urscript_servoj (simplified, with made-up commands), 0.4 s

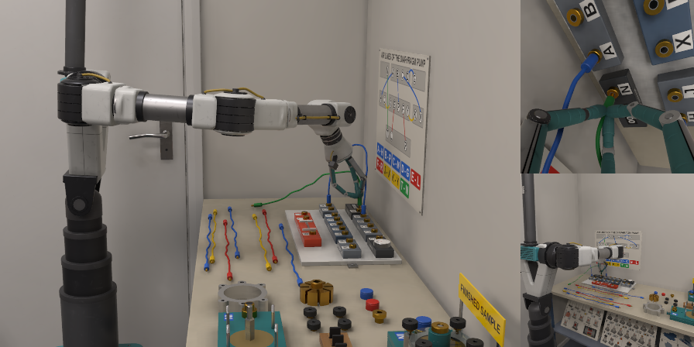R joints 91 18 -93 57 -95 55 94, 798 32 87, 43 27 -86, -59 80 -5, 0, tips 0 -7 199, 4 2 198, -5 5 200. Torso joints 309. Base. Camera 351 -1933 583, 8 97 -21, 100 -8 0
servoj([1.5874, 0.3216, -1.6255, 1.0023, -1.6579, 0.9529, 1.6326])
rq_move(255)
set_thumb([0.000, -0.007, 0.199])
set_index([0.004, 0.002, 0.198])
set_middle([-0.005, 0.005, 0.200])
set_torso([0.309])
set_base([0.000, 0.000, 0.0000])

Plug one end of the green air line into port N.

servoj([1.5804, 0.3216, -1.6270, 0.9999, -1.6597, 0.9475, 1.6311])
set_thumb([0.000, 0.000, 0.197])
set_index([-0.002, -0.001, 0.196])
set_middle([0.005, -0.002, 0.196])
